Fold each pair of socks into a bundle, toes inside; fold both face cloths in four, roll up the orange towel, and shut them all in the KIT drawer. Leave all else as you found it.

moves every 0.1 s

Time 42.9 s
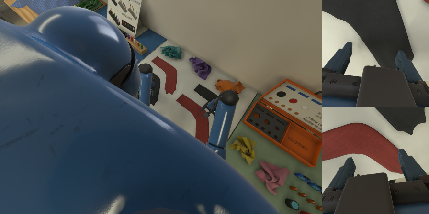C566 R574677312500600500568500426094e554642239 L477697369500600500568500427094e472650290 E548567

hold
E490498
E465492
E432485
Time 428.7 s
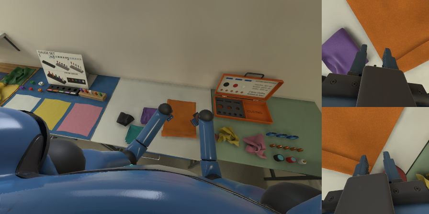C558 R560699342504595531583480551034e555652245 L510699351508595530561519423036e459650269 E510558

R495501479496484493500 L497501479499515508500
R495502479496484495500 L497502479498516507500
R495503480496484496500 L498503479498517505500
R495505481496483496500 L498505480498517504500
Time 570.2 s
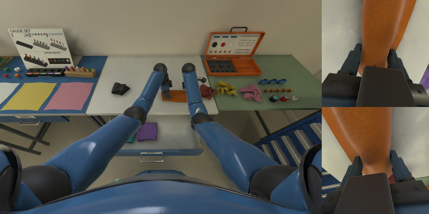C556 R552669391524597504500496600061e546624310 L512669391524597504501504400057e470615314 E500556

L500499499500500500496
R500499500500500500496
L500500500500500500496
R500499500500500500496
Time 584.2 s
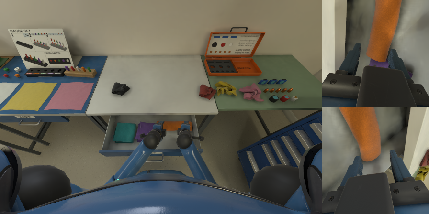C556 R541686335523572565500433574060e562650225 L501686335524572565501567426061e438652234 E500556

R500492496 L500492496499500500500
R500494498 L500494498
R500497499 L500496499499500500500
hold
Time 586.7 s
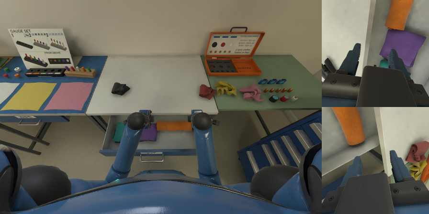C556 R549659340512584553500447585063e554653240 L480660339512584552500553415061e446653245 E500556

R519490521497499502504 L467490521497499502500
R519491523497499502500 L466491523497499503500
R519492523497498502500 L466492524497498503500
R519494523497498502500 L466493524497498503500
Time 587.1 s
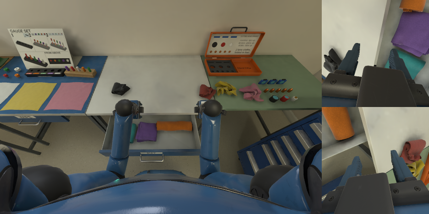C556 R558656350507587549499451587064e553652255 L465656349509587548500548412064e448652256 E500556

R518496523497499502500 L467496523497498503500
R517497522497499502500 L470497523497498503500
R516498521497499502500 L471498522497499502500
R515499521497500501500 L472499522496499502500
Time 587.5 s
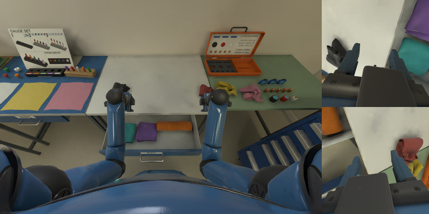C556 R565655358504589545499455589064e555650268 L453655358505590544500544410064e446650268 E500556

R515499521497500501500 L472500523496499502500
R515499521496500501500 L473500523497499501500
R514500521496500501500 L473499524497499501500
R514500522497500501500 L473499525497500501500
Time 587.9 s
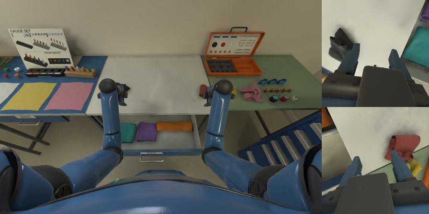C556 R572655369502592539500461592064e559646279 L439655370503592538500538408064e443645280 E500556

R514499522497499501500 L474499525497500501500
R514499522496499500500 L474499525497499502500
R513500522496500500500 L475499525497499502500
R512500521497500501500 L478500524498499501500
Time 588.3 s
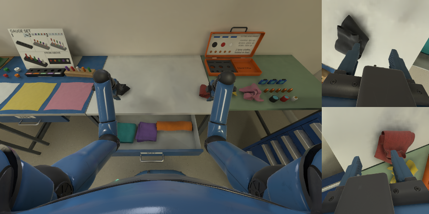C556 R578655379501594534500466594064e562640290 L427655381501594533500533406064e438639291 E500556

R510499518498500501500 L481500521498500501500
R508499514499500500500 L485499516
R506499511499500500500 L489499512499500501500
R504499507 L492499509
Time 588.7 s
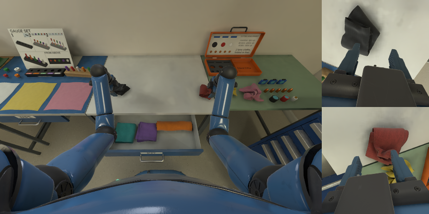C556 R581655386500595531500469595064e565635297 L421655388500595531500531405064e435634299 E500556

R502499504499500500500 L495499506500499500500
R501500502
L500499500500500500500
hold
hold
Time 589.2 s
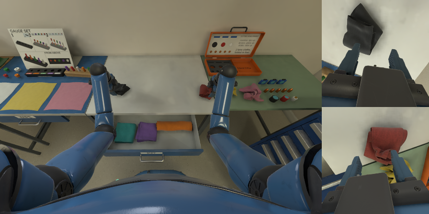C556 R582655386500595530500470595064e565634298 L420655389500595531500531405064e434633300 E500556

R499499501500501500500 L499500501
R498500503500503500500 L498500503500501500500
R496500505500507500500 L497501507500503500500
R494501507500510501500 L495501510500504500497
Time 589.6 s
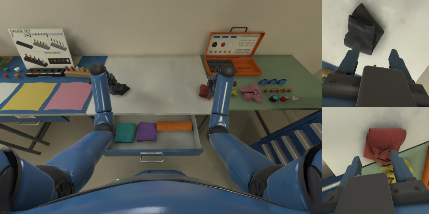C556 R581655388502595530505470595064e565634299 L420655391501595531498531405064e434632301 E500556

R493502509499512500500 L494502512500505500500
R493504509499513500500 L495504512500505500500
R494504507499513500500 L496504511500505500500
R497505505499513500500 L497504508500505500500
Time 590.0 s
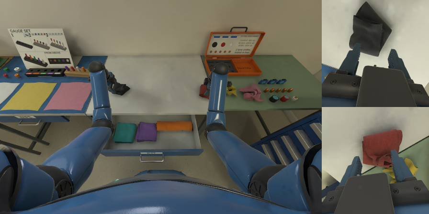C556 R578657391507596528523471593064e562632302 L418657396503595530491530405061e432628305 E500556

R499506503500509500500 L498505505500504500500
R500506502500505500500 L499507502500502500500
R500508501 L500508501
R500509501 L500509501
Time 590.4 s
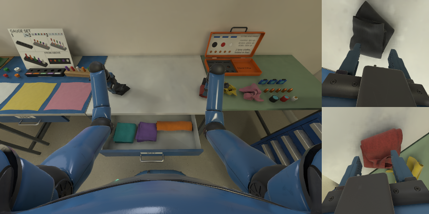C556 R577660393510596527532472590064e561631303 L417660398504595530487530405061e431627306 E500556

R500512501 L500511501
R500513501 L500513500
R500514500 L500514500
R500514500 L500515500
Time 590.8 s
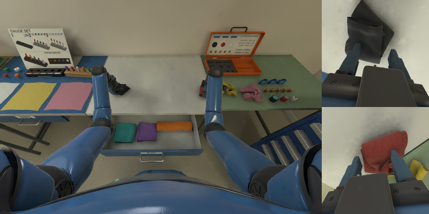C556 R577666393510596527532472590064e561632301 L417666398504595529488530405061e431628305 E500556

R500514500 L500514501
R500512500 L500512500
R500509500 L500509500
R500506500 L500506500
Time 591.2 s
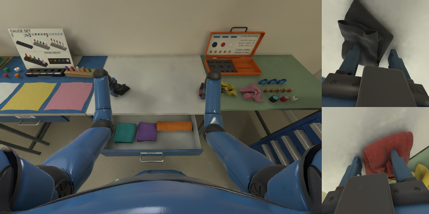C556 R577671393510596527532472590064e561633300 L417671398504595530487530405061e432629304 E500556

hold
hold
R500504500500500500500
R500504500501500500496 L500504500500500500497
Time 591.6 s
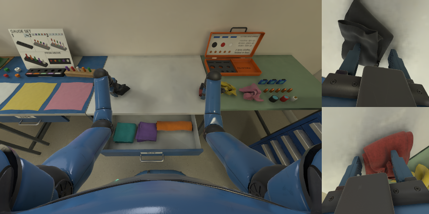C556 R577671394510596528532471590064e561633301 L417671399504595530487530405061e432629305 E500556

R501504501 L500504501502500500500
R501504502502500499493 L500504501502500500495
R501503502503500499500 L500504502502500499500
R501503503503500499497 L501503503502500499500
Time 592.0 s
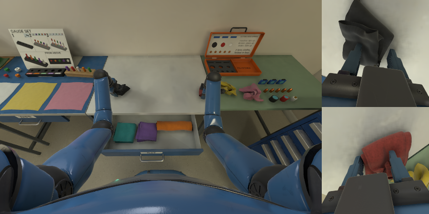C556 R578671394510595530532468589057e561634300 L417671399504595532488532406056e432630304 E500556

R501503503503500499500 L501504503503500500500
R501503503503500499496 L501504503503501500495
R501503504503500499500 L501504504503501499500
R501503504502500499496 L500503504503500499497
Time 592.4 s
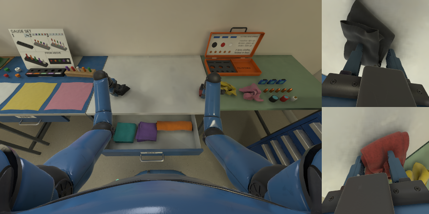C556 R578671395512593534532464588051e560636298 L417671399505594535487535407052e432631303 E500556

R501503504503500499500 L500504505504500500500
R501503504503500498497 L501503504504500500495
R501503504503500498500 L501504505504500499500
R501503504503500499496 L501503504503500499497
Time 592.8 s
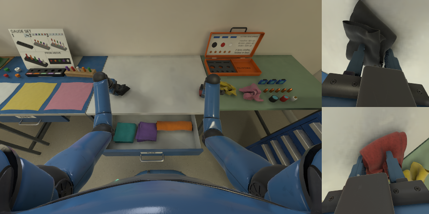C556 R578671395514592538531460586045e560637297 L417671400505592540488540409044e432632301 E500556

R501503504503500499500 L501503505503500500500
R501502504503500499493 L501503505503500500493
R501502505503500499500 L501502506503500499500
R501500505502500499493 L501500505503500499493
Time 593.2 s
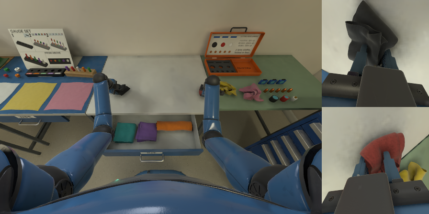C556 R578671396515590542530456584035e560637295 L417671401506590543488543411035e432633300 E500556

R501499504502500499500 L501500505503500500500
R501498504502500499493 L501499504502500500493
R501498504 L501498503
R501498503500500500493 L500498503501500500493
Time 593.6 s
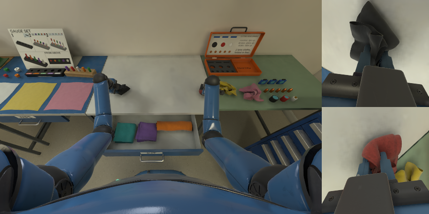C556 R579670398516588544530453583023e560637295 L418670403506589546488546412023e432633299 E500556

R501498503 L500498503
R500499502500500500493 L500499502500500500493
R500500501
R500501500500500500494 L500500501500500499494
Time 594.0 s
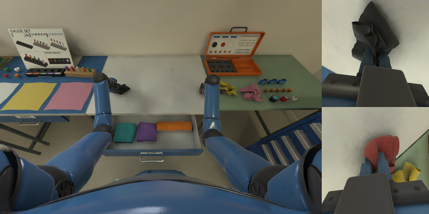C556 R579669398516588544530453583015e560637296 L418669403506588546488547412015e432633300 E500556

hold
L500501500500500500500
L500501500
R500501500500500500495 L500501500500500500495
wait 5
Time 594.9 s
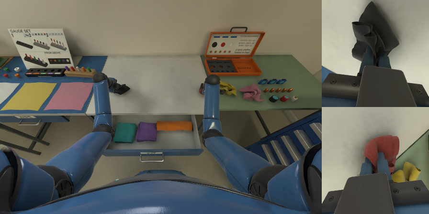C556 R579669398516588544530453583014e560637296 L418669403506588547488547413013e432633300 E500556

R500499500 L500499500
R499497499 L500497500
R498495498501499500500 L501495499
R498492497 L501492498501500500500
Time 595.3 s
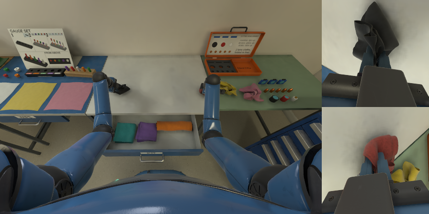C556 R579668397516588545529452583013e560637295 L418668403506588547488547413013e432633299 E500556

R497488495501499500500 L502489496
R496486493502498500500 L502486495502500500500
R495486491502498499500 L503486494502500500500
R493487489502498499500 L504487493502500499500
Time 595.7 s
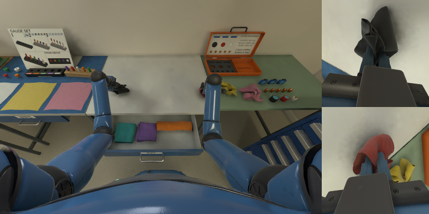C556 R577662394515587547527450583013e559639293 L419662401506587549488549414013e433634298 E500556

R490488487501497500500 L506487492502500499500
R488489484501496500500 L508487490502499500500
R486490481501496500500 L510489489
R484491480501496500500 L510489488501499500500
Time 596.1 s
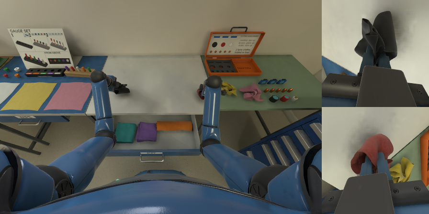C556 R572658388513586549523449583013e557642287 L422657397506586551489551415013e434637295 E500556

R483492479501496499500 L511491488501499499500
R483494478501496499500 L511493488501499499500
R483496479501496500500 L511495488501499500500
R484498479501496500500 L511496489501499500500
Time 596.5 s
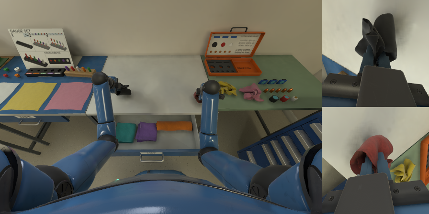C556 R563655377510585552517447583013e555646279 L428654391505585552491552415013e437640290 E500556

R485499479501496500500 L510497490501499500500
R485501478501496500500 L509498490501499500500
R485502478501497500500 L509498491
R485502478501497500500 L509499491501499500500
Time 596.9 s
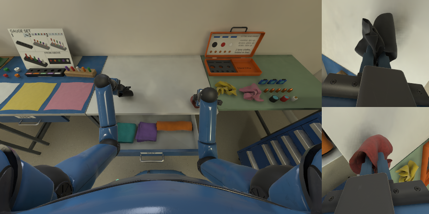C556 R557655367508584553513446583013e553649270 L432653387505585553492553416013e439642287 E500556

R485502477501497500500 L509498491
R486502477501497500500 L509498491
R486502478501497500500 L509499491500499499500
R486503478500496500500 L509499491
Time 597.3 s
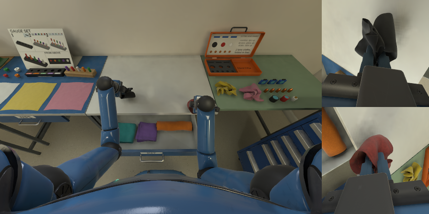C556 R550656357505584555509445583013e552651260 L436653383504585553494553416013e441644283 E500556

R487504477500496500500 L509499491501499500500
R487504477501497500500 L510500491
R487504478501497500500 L510499490
R488505478501497500500 L510499490501499500500
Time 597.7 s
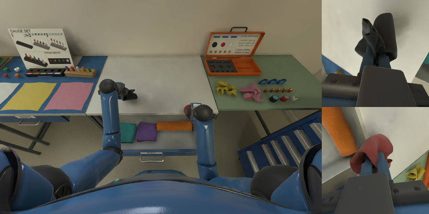C556 R545658347503583556505444583013e552653249 L440652378504584554494554416013e442645280 E500556

R488507477500497500500 L510500490
R488509477 L510500490501499499500
R488511476500498499500 L511500489
R489512475 L511499489501499500500
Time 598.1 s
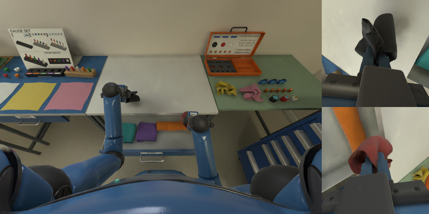C556 R539663336502583556502444583013e555653237 L445653374503583555496555417013e444647275 E500556

R490514477500498500500 L511500488
R491516480 L511500489500499500500
R493517484500498500500 L511500489500498500500
R495518488500498500500 L511500489501498500500
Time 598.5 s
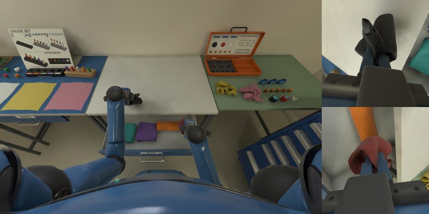C556 R536669329501583556500444583013e559651226 L449653369502583555497555417013e446649271 E500556

R497518491 L511499490
R498518494500499500500 L509499491500499500500
R499517496499499500500 L508499492500498500500
R499516497 L507500493
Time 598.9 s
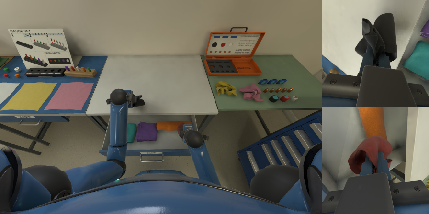C556 R535678326500584555500445584013e561649221 L454652365500583556499556417013e447650268 E500556

R500514498 L506500495500499499500
R500510499 L504500496500499499500
R500506499 L503500497500499500500
R500503500 L502500498
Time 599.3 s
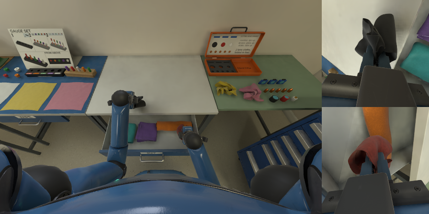C556 R535682325499584555499445584013e562649219 L456653363500583555500555417013e448650266 E500556

R500502500
hold
hold
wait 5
R500500500
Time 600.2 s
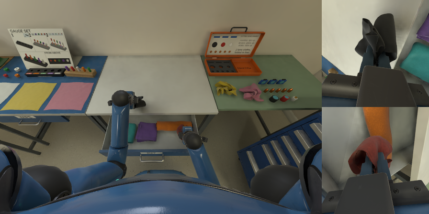C556 R535683325499584555500445584013e562649219 L456653363500583555500555417013e448650266 E500556

R500502500499500500500
R500505500
R500506499
R500508498499500500500
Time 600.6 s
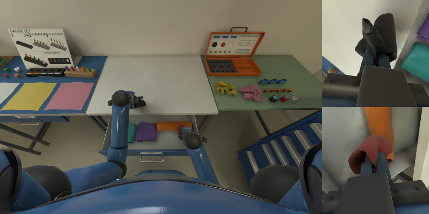C556 R535685325499584554500446584013e562649219 L456653363500583555500555417013e448650266 E500556

R500510498
R500510499499499499500
R500509498498499499500
R500509497496500500500
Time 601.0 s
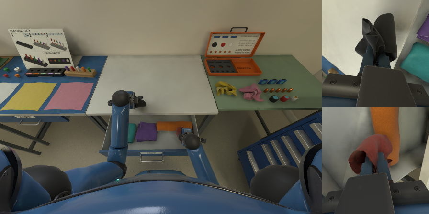C556 R535689325500586552499448586013e562649219 L456653363500583555500555417013e448650266 E500556

R500509496494500500500
R500509495492500500500
R500509495491500500500
R500508494491500500500
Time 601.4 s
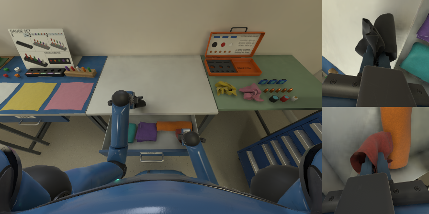C556 R535693323500591542500458591013e560650223 L456653363500583555500555417013e448650266 E500556

R500507494491500500500
R500507494491500500500
R500506495491499500500
R500506494491499500500
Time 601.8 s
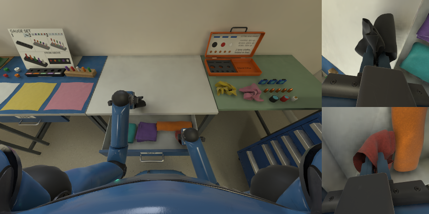C556 R535696320499596529499471596013e558651227 L456653363500583555500555417013e448650266 E500556

R500506494492500499500
R500505494492500500500
R500505494491500500500
R500504495492500500500
